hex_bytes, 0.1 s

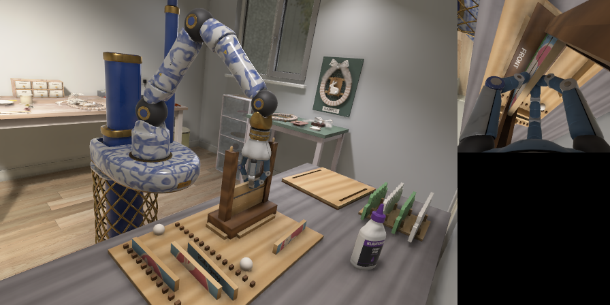R 109 342 747, -1 100 -1, 73 0 -69, 9, tips 0 -16 146, 7 8 143, -7 8 143. Base. Camera 1277, 3 31 95, 99 -11 0

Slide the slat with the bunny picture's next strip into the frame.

7FE802816800800800FFF800800800800800800800800800800800800
